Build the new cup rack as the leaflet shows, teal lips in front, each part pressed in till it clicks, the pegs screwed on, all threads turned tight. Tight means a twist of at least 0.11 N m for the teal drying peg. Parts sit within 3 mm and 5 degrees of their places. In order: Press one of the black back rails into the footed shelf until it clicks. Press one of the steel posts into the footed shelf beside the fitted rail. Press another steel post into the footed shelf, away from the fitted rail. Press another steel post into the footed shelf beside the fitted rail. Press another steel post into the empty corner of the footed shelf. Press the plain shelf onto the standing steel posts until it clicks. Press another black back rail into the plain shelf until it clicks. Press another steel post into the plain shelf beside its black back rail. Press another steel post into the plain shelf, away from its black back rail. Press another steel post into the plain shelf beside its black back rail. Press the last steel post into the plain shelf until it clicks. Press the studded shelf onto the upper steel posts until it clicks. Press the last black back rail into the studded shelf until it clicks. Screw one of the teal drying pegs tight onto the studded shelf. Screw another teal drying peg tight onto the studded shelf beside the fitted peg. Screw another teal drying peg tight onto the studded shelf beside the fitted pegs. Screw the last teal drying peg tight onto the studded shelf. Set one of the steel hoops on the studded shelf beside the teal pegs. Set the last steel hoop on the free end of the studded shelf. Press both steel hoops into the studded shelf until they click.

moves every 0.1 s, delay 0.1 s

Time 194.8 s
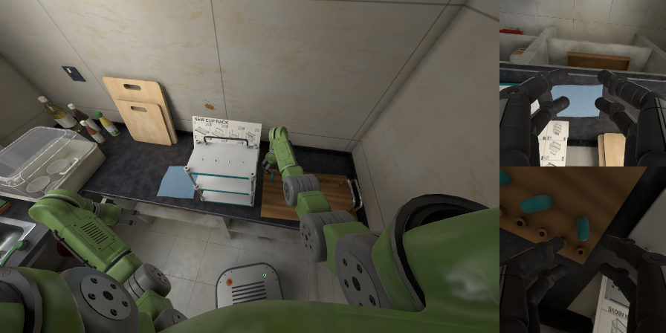C555 R541694386499600499408499461040t518472647i518528647m482528647r482472646e548616311 L386662307502597522401500512032t518524646i518476647m482476646r482524646e443623247

R501500498i500499500m500499500
R501505498t500505500i500495500m500494500r500505500
R502511499
R502514499500500499500t500505500i500495500m500494500
R501513499t500505500i500494500m500494500r500505500
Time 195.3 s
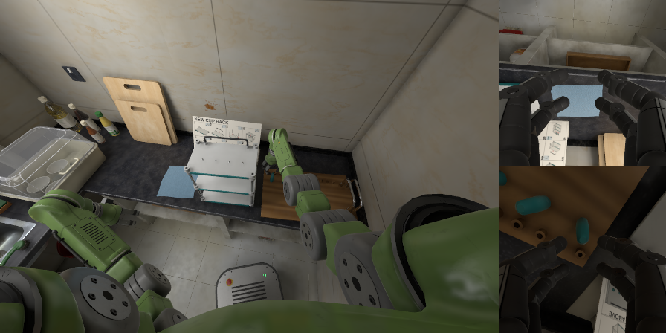C555 R541697386499600499408499461032t518476646i518524647m482523647r482476646e548617311 L386662307502597523401500512032t518524646i518476647m482476646r482524646e443623247

R500511499t500505500i500495500m500494500r500505500
R500508499t500505500i500494500m500494500r500505500
R501505498t500505500i500494500m500494500r500505500
Rt500505500i500494500m500494500r500505500
Rt500505500i500494500m500494500r500505500
